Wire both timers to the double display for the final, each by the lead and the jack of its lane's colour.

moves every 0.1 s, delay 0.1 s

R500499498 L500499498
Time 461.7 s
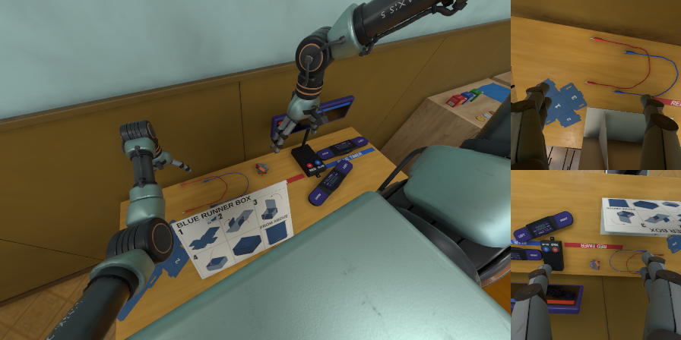C555 R530594347500600500413500451126t500425646i512574647m488574647e579488305 L413646344500600500587500549126t500575645i512426647m488426647e438600269 E471554

E511500
E536501
E568501
E593502
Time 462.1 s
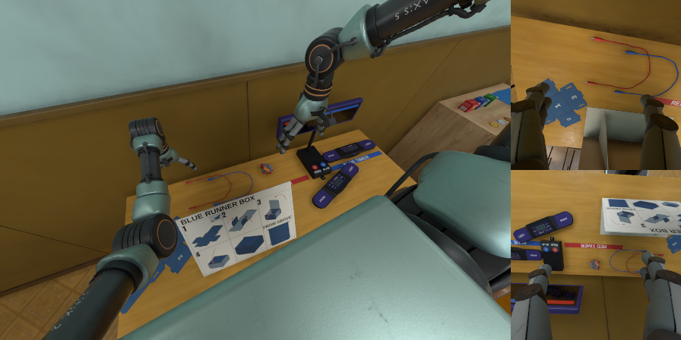C555 R543594343500600500408500462126t500425646i512574647m488574647e587488295 L426646353500600500592500538126t500575645i512426647m488426647e442600276 E478555

E599502
E581502
L499499499
hold
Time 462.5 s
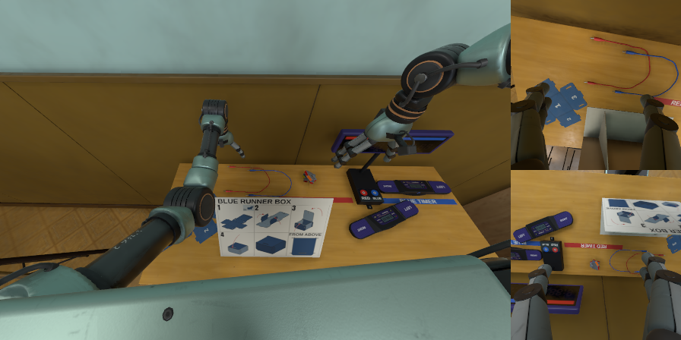C556 R579594320500600500400500496126t500425646i512574647m488574647e604488260 L473646371500600500600500504126t500575645i512426647m488426647e462600293 E498555

hold
hold
hold
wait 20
R489504503502506505500t500506500i500494500m500494500 L487503497500503500500t500493500i500507500m500507500
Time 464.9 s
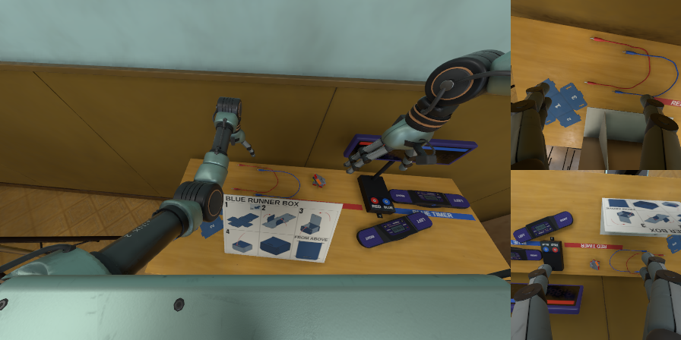C556 R581594318500600500400500499126t500425646i512574647m488574647e605488258 L477646372500600500600500501126t500575645i512426647m488426647e463600294 E500555

R479510508503513510500t500512500i500488500m500488500 L475508494500508500500t500488500i500512500m500512500
R474513511503517513500t500511500i500489500m500489500 L462514492500514500500t500489500i500511500m500511500
R472513513503519515500t500508500 L454517491500519500500t500491500i500511500m500511500
R471514516504522518500t500506502i500495501m500495501 L448519490500524500500t500493500i500511500m500511500
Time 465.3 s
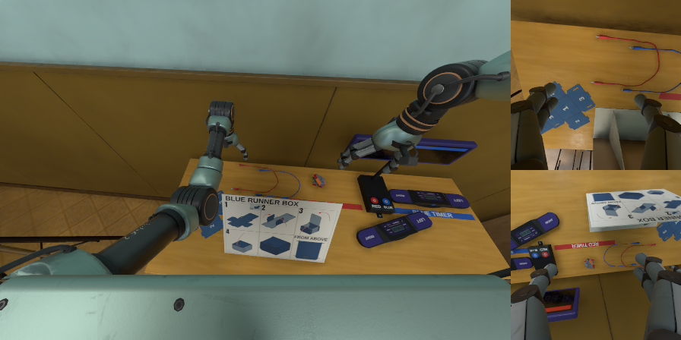C556 R573598322486599504403485517109t500437646i512562647m488562647e604490263 L466650370500600500599500487108t500563646i512438647m488438647e456606291 E500555

R471516518504526520500t500497500i500498500m500498500 L446519489500528500500t500494500i500511500m500511500
R474517518503528521500t500499499i500498499m500498499 L447519489500530501500t500494500i500511500m500511500
R478517517502528522500t500501498i500499499m500499499 L448518489499530501500t500494500i500511498m500511498
R484517516502529522500t500508501i500495501m500495501 L447519489499529501500t500493499i500511493m500511493
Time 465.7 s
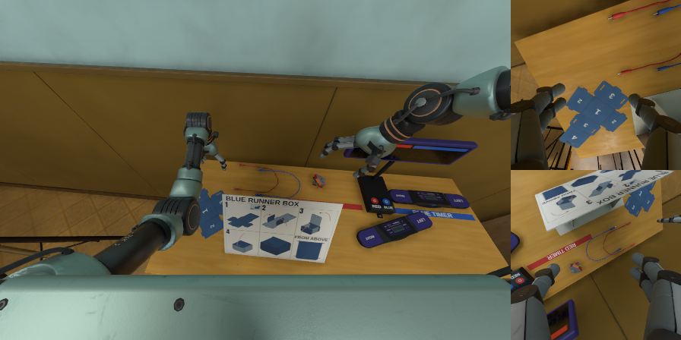C556 R561605330463591518423459549105t500437646i512559647m488559647e609497269 L445658366499600500586501449088t500556646i512451647m488451647e442613287 E500555

R490516513502528521500t500523501i500483501m500483501 L449518490500527500500t500492500i500512488m500512488
R495512507502522516500t500500499i500501500m500501500 L462513492500519500500t500491498i500512486m500512486
R499507502501515511500t500494499 L477507495500511500500t500491494i500511490m500511490
R500505501501511508500 L485505496500506500500t500491491i500511495m500511495
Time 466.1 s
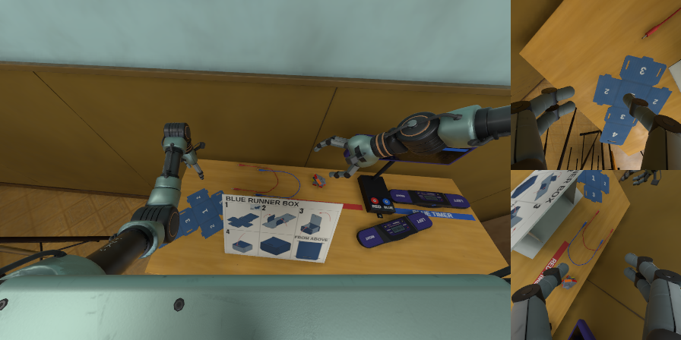C556 R557611336450579536458442570087t500448646i512552648m488552648e618508269 L427665362499600499565500424061t500546645i512468634m488468634e431614283 E500555

R500505501501511508500 L486505496500505500500t500490488i500510498m500510498
R501506500501511508500 L486505497500505500500t500489489i500505500m500505500
R502506499500511508500 L489504497500504500500t500490493i500505500m500505500
R503505498500511507500 L491502497500503501500t500493497
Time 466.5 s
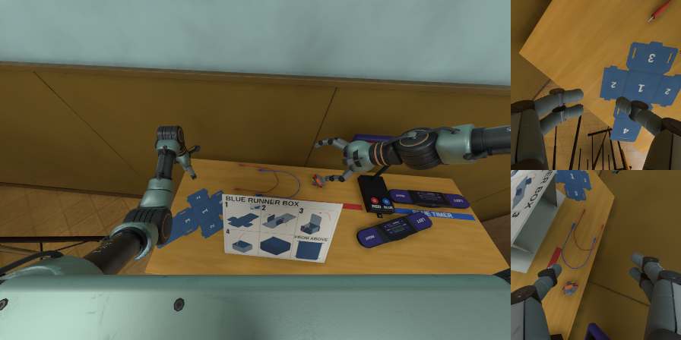C556 R557614337447572545477437575101t500440646i512558647m488558647e624516267 L421667362499600499559500419038t500532631i512477631m488477631e427615282 E500555

R503505498500511507500 L492501497500502500500t500494499
R504505498500511507500 L492502498500502500500t500495500
R503505498500511507500 L492502498500502500500t500496499
R505507497500516510500 L493501498t500492498i500504498m500504498
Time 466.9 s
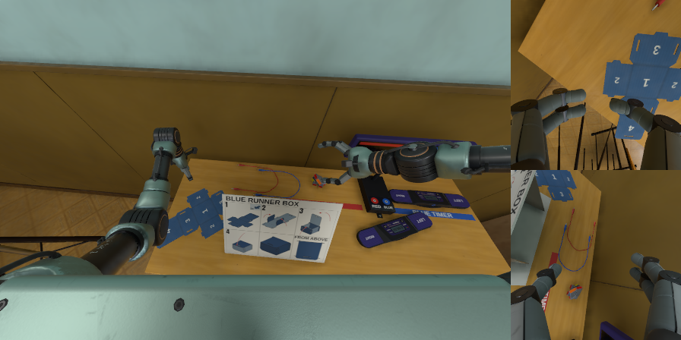C556 R559616338448567553496436577101t500440646i512559647m488559647e630524263 L418668361498600499556500417028t500525630i512480631m488480631e425615282 E500555

R508511495500523514500 L496500498500501500500t500498499i500502499m500502499
R512513492499527516500 Lt500494498i500505498m500505498
R514512490498528516500e517564455 Lt500501501i500498501m500498501
R513511489496526514500e510564453
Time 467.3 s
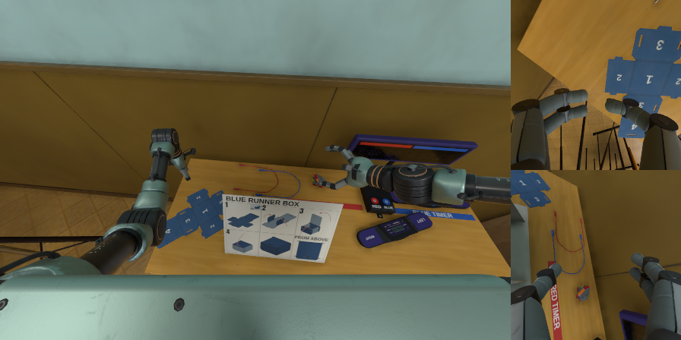C556 R562621337455558568534440573101t500440646i512559647m488559647e638546249 L416669361498600499555500416019t500519628i512483629m488483629e425615282 E500555

R509508489496523512500e501563454
R504506490496520511500e492563457 Lt500501501
R503506491494521512500e485565460
R503507491492524514500e476565463
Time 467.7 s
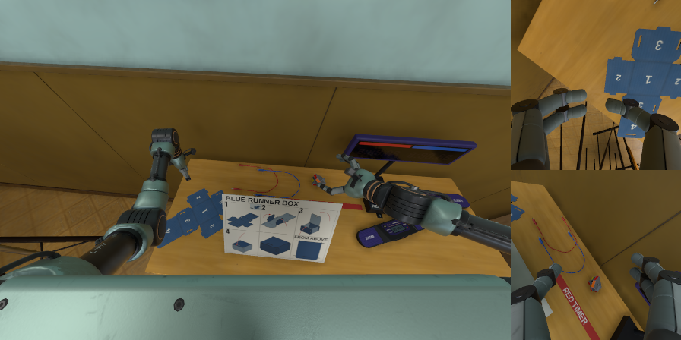C556 R566625333469555577566454559101t500440646i512559647m488559647e635573231 L416669361498600499555500416024t500521629i512480630m488480630e424615282 E500555

R503508491491526516500
R501508492489526518500
R499509496488525519500
R497511500486524520500
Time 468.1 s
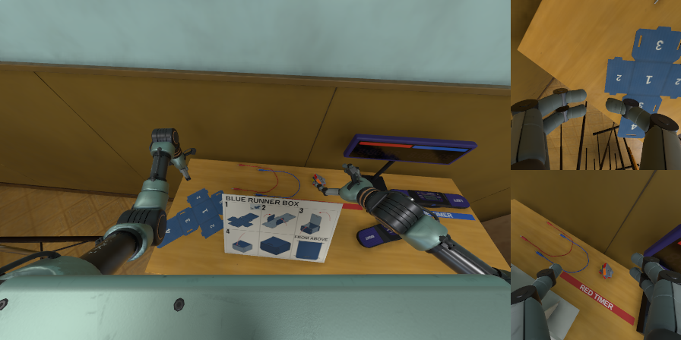C556 R567629331484561577591480536101t500440646i512559647m488559647e620599220 L417669361498600499555500416024t500521630i512480630m488480630e425615282 E500555

R495514505484523521500
R495517509483522520500
R496522512481522520500
R496525513480522518500
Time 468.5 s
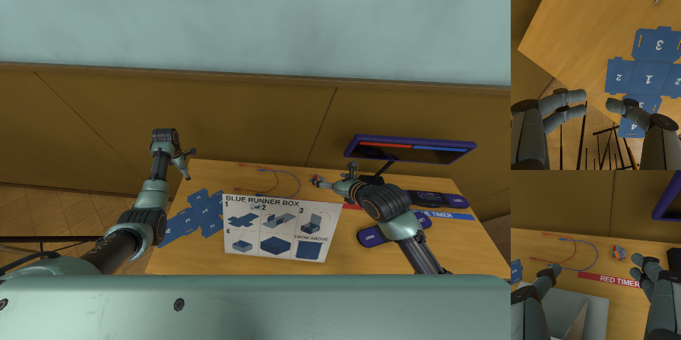C556 R566636333488574566599513504101t500440646i512559647m488559647e599619226 L417669361498600499555500416024t500521630i512480630m488480630e425614282 E500555

R496528514479522517500
R496530515477523516500
R495532513476523515500
R493532511476523513500
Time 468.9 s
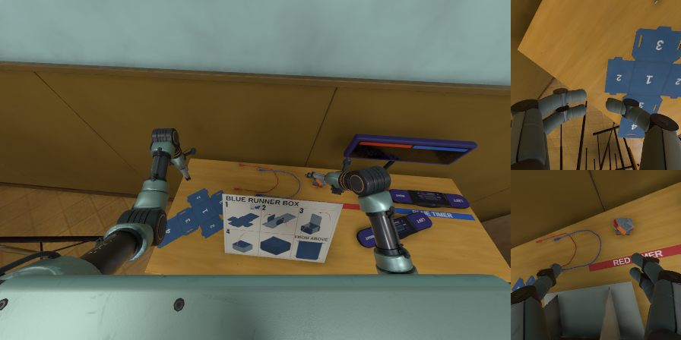C556 R564649339485589544588532466101t500440646i512559647m488559647e583627242 L417669361498600499555500416024t500521630i512480630m488480630e425615282 E500555

R491531508475522510500
R488529505474521508500
R485527502475519507500
R485522499477516504500
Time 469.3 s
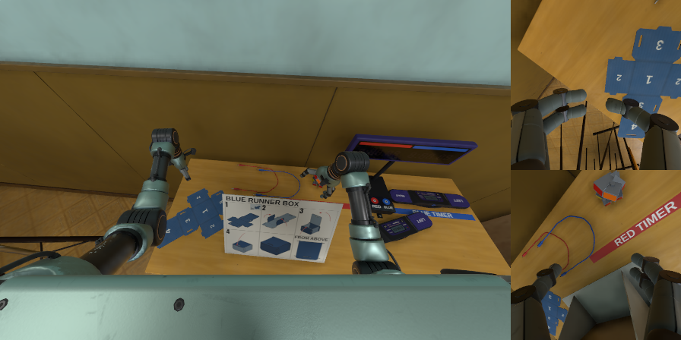C556 R559662342481597515568524430101t500440646i512559647m488559647e572627258 L417669361498600499555500416024t500521630i512480630m488480630e425615282 E500555

R485517497479514502500
R485512496481512501500
R488508496486509501500
hold
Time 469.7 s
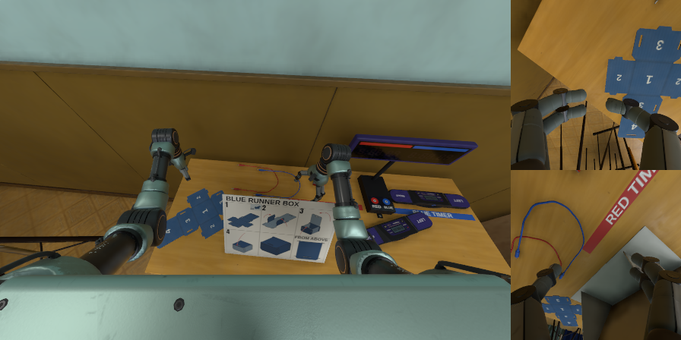C556 R553669340478597489552502415101t500440646i512559647m488559647e565624268 L417669360498600499555500416024t500521630i512480630m488480630e425615281 E500555

R499500498
hold
hold
hold
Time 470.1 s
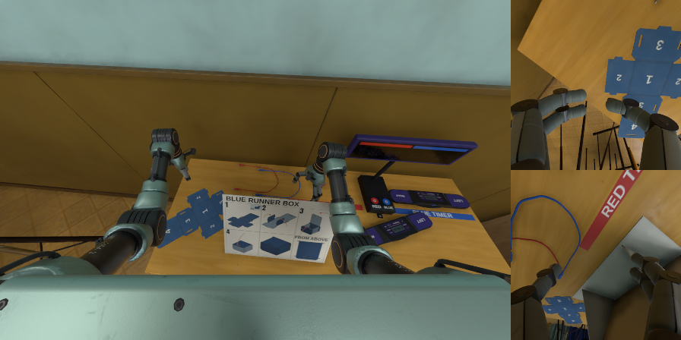C556 R552670340478597487550500413101t500440646i512559647m488559647e565624268 L417669361498600499555500416024t500521630i512480630m488480630e425615282 E500555

hold
R501499499
hold
L501498498
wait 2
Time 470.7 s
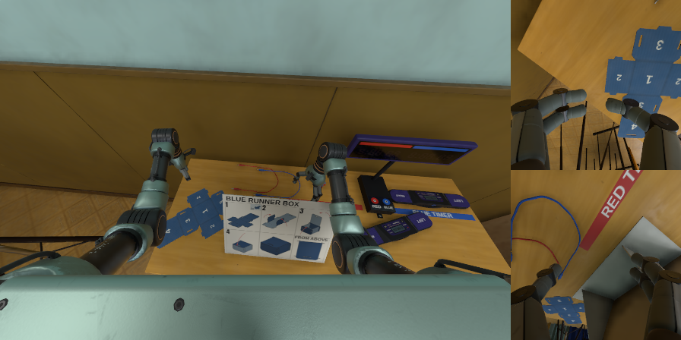C556 R552670340478597487550500414101t500440646i512559647m488559647e565624268 L417669360498600499555500416024t500521630i512480630m488480630e425615281 E500555

hold
B501495499
B502487496
B503477493
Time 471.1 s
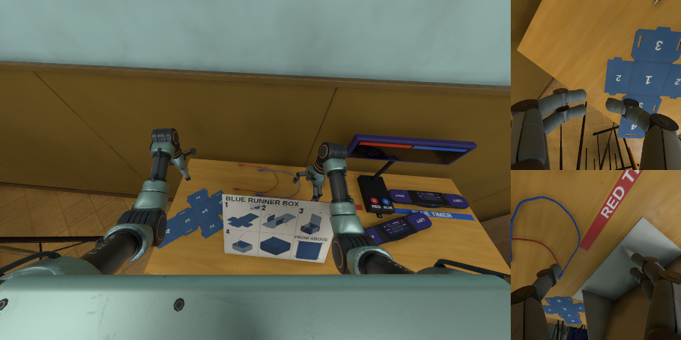C556 R553669340478597487550500413101t500440646i512559647m488559647e567624268 L418669360499600499555500416024t500521630i512480630m488480630e427615282 E500555

B504469490
B505460487
L502498499 B506451484
B506445483
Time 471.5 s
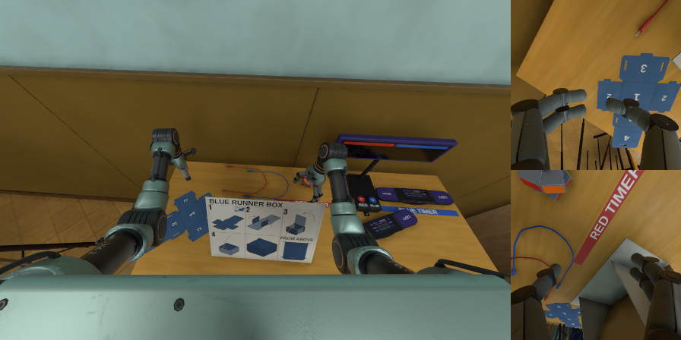C556 R553670340478597487550500414101t500440646i512559647m488559647e566624268 L417669360499600499555500416024t500521630i512480630m488480630e426615281 E500555

B507439481
B507434479
B508430478
B508429478
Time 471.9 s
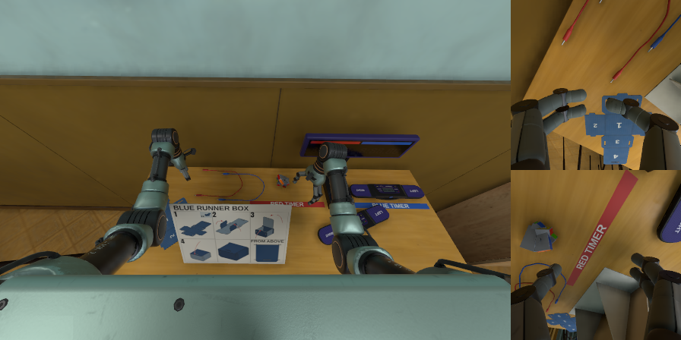C556 R553670340478597487550500414101t500440646i512559647m488559647e565624268 L417669360499600499555500416024t500521630i512480630m488480630e425615281 E500555

B508428477
B508429477
R499498498 B508429477
B508431478
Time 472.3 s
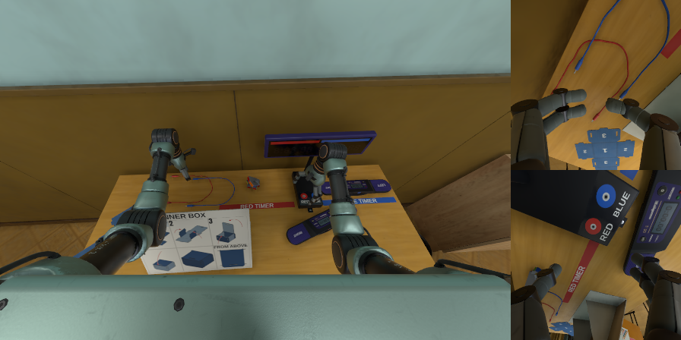C556 R553670339478597487550500414101t500440646i512559647m488559647e565624268 L417669360498600499555500416024t500521630i512480630m488480630e425615281 E500555

B507437480
B507443482
B507448483
B506455486
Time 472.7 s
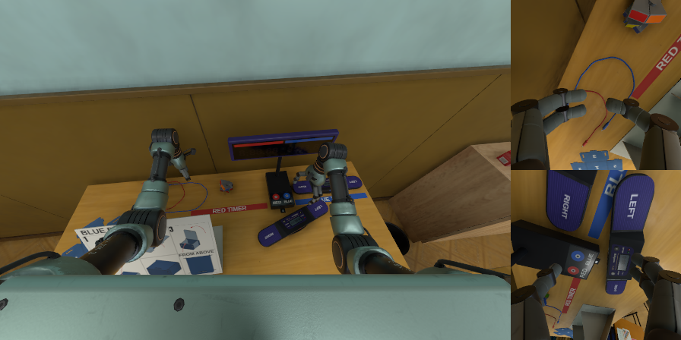C556 R552670339478597487550500414101t500440646i512559647m488559647e564624268 L416668360498600499555500416024t500521630i512480630m488480630e424615281 E500555

B504463488
B503471491
B502482494
B502491497
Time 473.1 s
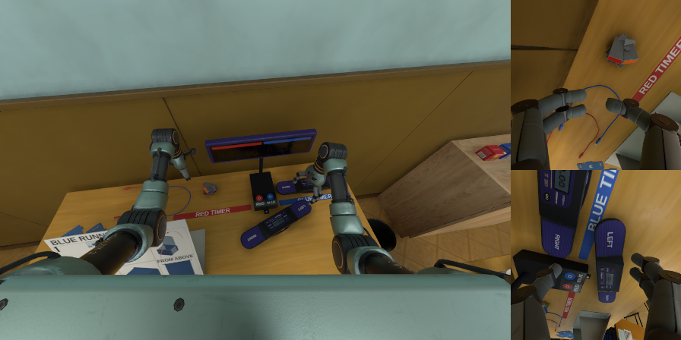C556 R552670339477597487550500414101t500440646i512559647m488559647e563624267 L416668360498600499555500416024t500521630i512480630m488480630e423615281 E500555

hold
hold
hold
hold
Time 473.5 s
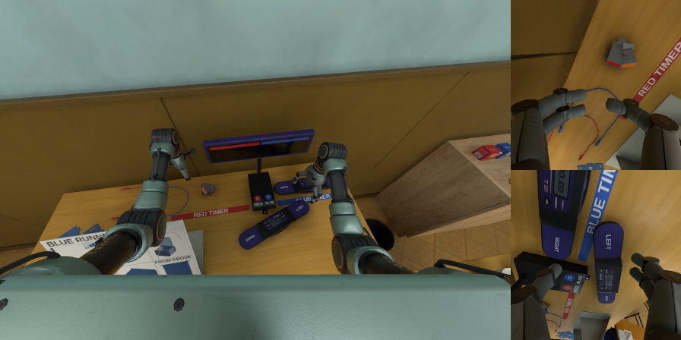C556 R553669339478597487550500414101t500440646i512559647m488559647e566624268 L417669360499600499555500417024t500521630i512480630m488480630e426615281 E500555

hold
R495503491
R487507483 L500499499
R481510475
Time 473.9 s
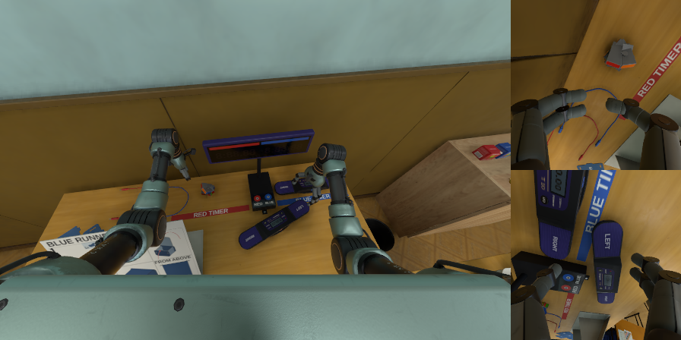C556 R550671336478597487550500414101t500440646i512559647m488559647e562626264 L417669360498600499555500416024t500521630i512480630m488480630e424615281 E500555

R478510471500499500500
R479511471
R482510475
R487511482
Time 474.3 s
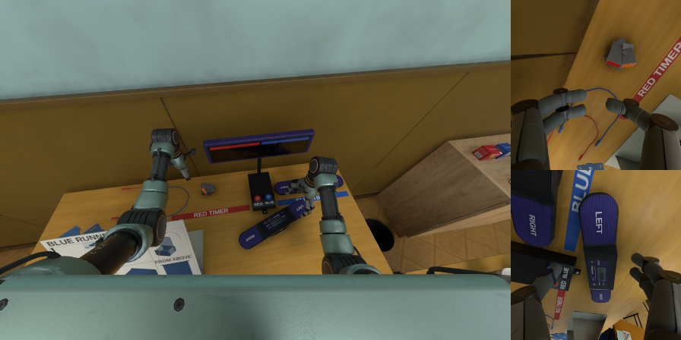C556 R542676326478597487551500414101t500440646i512559647m488559647e556629254 L417669360498600499555500416024t500521630i512480630m488480630e425615282 E500555

R491512488
R497508494
R499503497
hold
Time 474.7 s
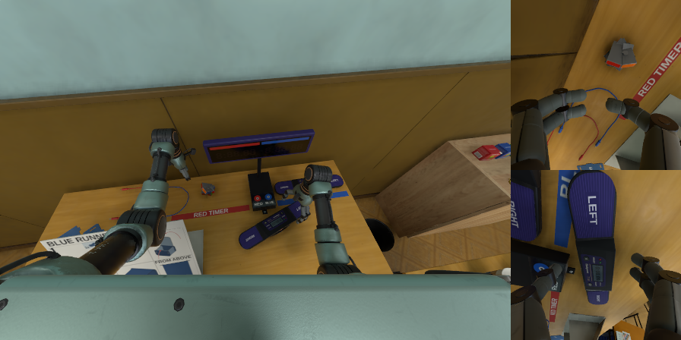C556 R539679322478597487551500414101t500440646i512559647m488559647e553630250 L417669360498600499555500416024t500521630i512480630m488480630e425615282 E500555

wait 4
R500499499
hold
hold
R498508499
R496518499
R496524499
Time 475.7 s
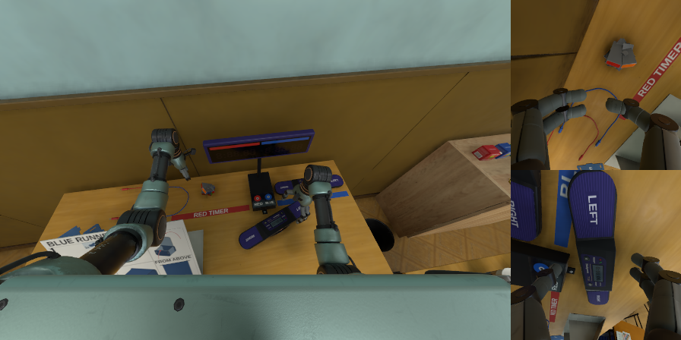C556 R539682322478597487551500414101t500440646i512559647m488559647e552629250 L417669360498600499555500416024t500521630i512480630m488480630e425615282 E500555

R498523499
R499521499
R500519499
R501516499
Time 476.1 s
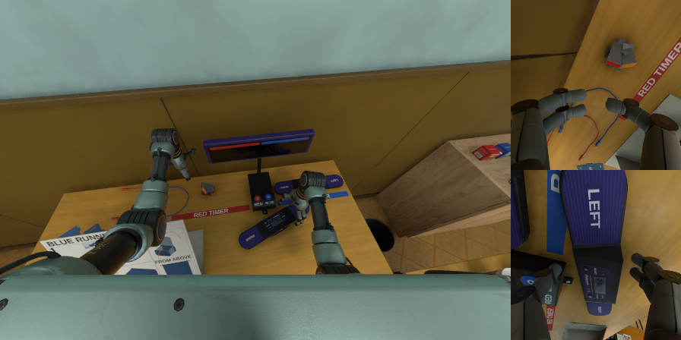C556 R537691322478597487551500414101t500440646i512559647m488559647e552629250 L417669360498600499555500416024t500521630i512480630m488480630e425615281 E500555

R501512499500500500500
R500507499
hold
hold
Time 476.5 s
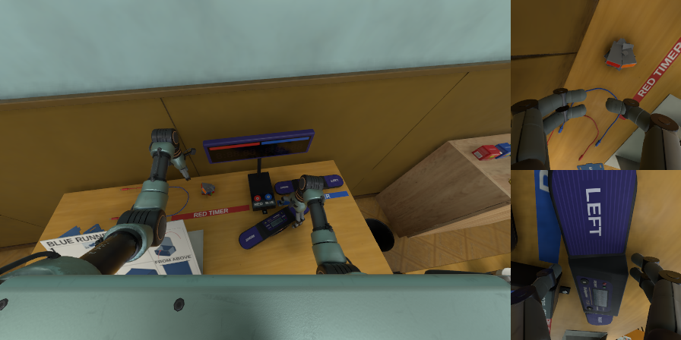C556 R538696322478597486551500414101t500440646i512559647m488559647e552629251 L417669360498600499555500416024t500521630i512480630m488480630e425615281 E500555

hold
hold
R501501500
R501502500500499501500
R501503499
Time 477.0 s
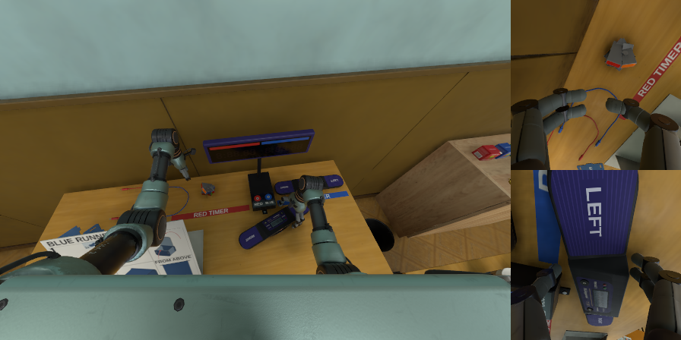C556 R538697323478597487551500414101t500440646i512559647m488559647e553629251 L417669360498600499555500416024t500521630i512480630m488480630e425615282 E500555

hold
R500502499
R500502499
R500503499
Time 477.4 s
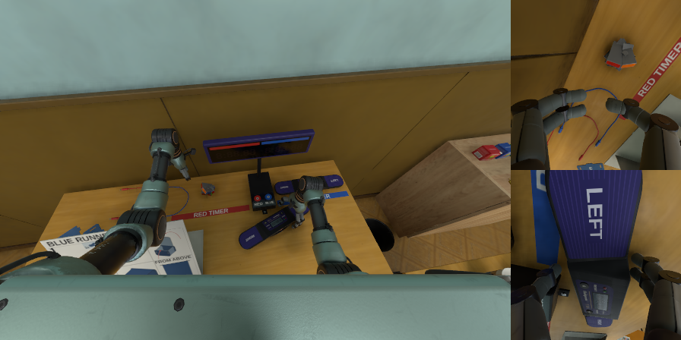C556 R538698322477596486552500414101t500440646i512559647m488559647e553629252 L417669360498600499555500416024t500521630i512480630m488480630e425615282 E500555

R500503499
R500499499
hold
hold
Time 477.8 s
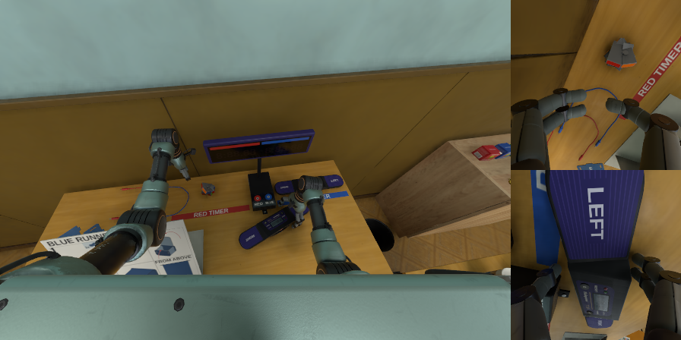C556 R538698322478596486552500414102t500440646i512559647m488559647e553629252 L417669360498600499555500416024t500521630i512480630m488480630e425615282 E500555

hold
hold
hold
R501498498501501500500
R501496498501501499500t500505500i500496500m500497500
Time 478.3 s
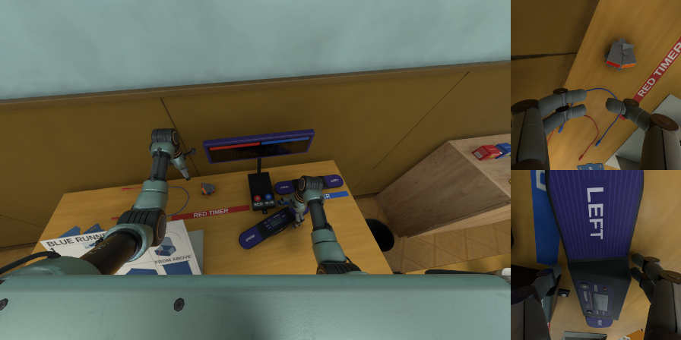C556 R538698322477596487551500414102t500440646i512559647m488559647e553629251 L417669360498600499555500416024t500521630i512480630m488480630e425615281 E500555

Ri500495500m500496500
Rm500496500
Ri500495500m500496500
Rt500501500i500495500m500496500
Rt500502500i500495500m500496500
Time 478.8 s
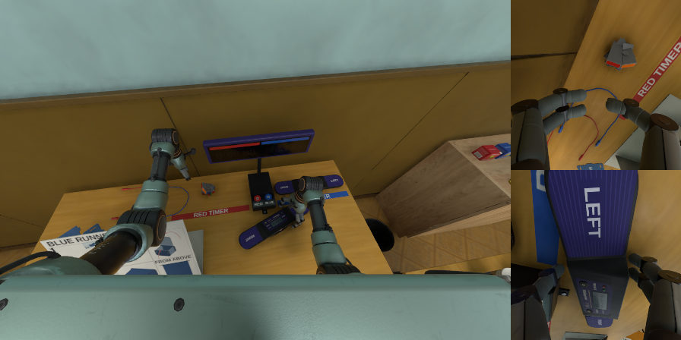C556 R538697322478597487551500414092t500445646i512553647m488554647e553629251 L417669360498600499555500416024t500521630i512480630m488480630e425615282 E500555

Rt500503500i500495500m500495500
Rt500503500i500495500m500495500
Rt500503500i500495500m500495500
Rt500503500i500495499m500495500
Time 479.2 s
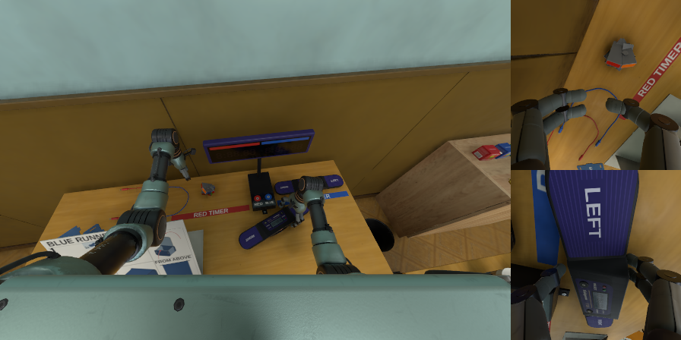C556 R538697322478597487551500414084t500448646i512548647m488549647e553629251 L417669360498600499555500416024t500521630i512480630m488480630e425615282 E500555

Rt500503500i500501500m500500499
Rt500504500i500501500m500501500
Rt500504499
Rt500504499
